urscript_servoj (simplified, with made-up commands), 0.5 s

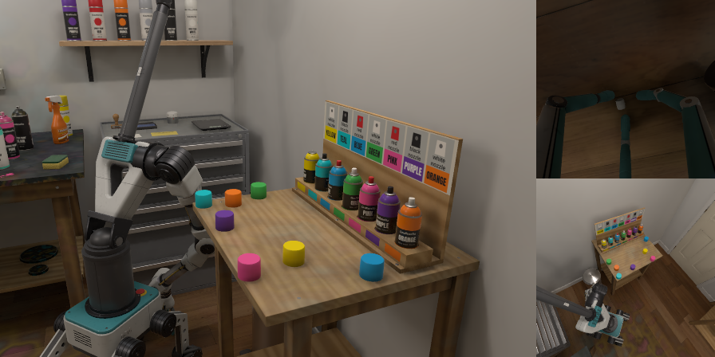R joints 54 6 -122 64 24 -48 12, 323 42 16, 0 0 -100, -9 100 0, 40, tips 0 -27 200, 22 13 200, -23 13 200. Torso joints 43. Base. Camera -934 -1123 1364, 84 43 -33, 45 -89 1
servoj([0.9487, 0.1085, -2.1290, 1.1215, 0.4241, -0.8384, 0.2047])
rq_move(197)
set_thumb([0.000, -0.027, 0.200])
set_index([0.022, 0.013, 0.200])
set_middle([-0.023, 0.013, 0.200])
set_torso([0.043])
set_base([0.000, 0.000, 0.0000])

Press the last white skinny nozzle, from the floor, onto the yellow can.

servoj([0.9590, 0.0907, -2.1299, 1.1108, 0.4463, -0.8417, 0.1956])
rq_move(196)
